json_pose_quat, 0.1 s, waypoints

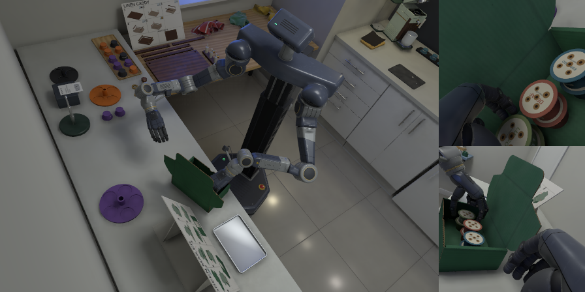R 529 -261 154, -2 42 -91, 55 76 34, 24, tips 15 27 124, 21 67 125, 5 66 125, -13 67 122, -28 69 109. L 549 58 59, 13 -5 -99, -93 34 -14, 65, tips 15 -6 124, 24 -87 125, 7 -87 125, -10 -40 65, -21 -39 60. Base. Camera 1215 357 1334, -56 -26 -79, -60 78 16
{"right": {"position": [0.529, -0.261, 0.154], "rotation": [0.069, -0.278, -0.936, -0.203], "gripper": 0.024, "thumb": [0.015, 0.027, 0.124], "index": [0.021, 0.067, 0.125], "middle": [0.005, 0.066, 0.125], "ring": [-0.013, 0.067, 0.122], "little": [-0.028, 0.069, 0.109]}, "left": {"position": [0.549, 0.058, 0.059], "rotation": [0.038, -0.571, 0.818, -0.056], "gripper": 0.065, "thumb": [0.015, -0.006, 0.124], "index": [0.024, -0.087, 0.125], "middle": [0.007, -0.087, 0.125], "ring": [-0.010, -0.040, 0.065], "little": [-0.021, -0.039, 0.060]}, "base": [0.000, 0.000, 0.000]}

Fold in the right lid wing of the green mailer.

{"right": {"rotation": [0.072, -0.274, -0.938, -0.198], "thumb": [0.014, 0.027, 0.125], "index": [0.021, 0.066, 0.125], "little": [-0.028, 0.070, 0.109]}, "left": {"position": [0.549, 0.058, 0.103], "rotation": [0.039, -0.576, 0.814, -0.057], "gripper": 0.067, "little": [-0.022, -0.039, 0.059]}}
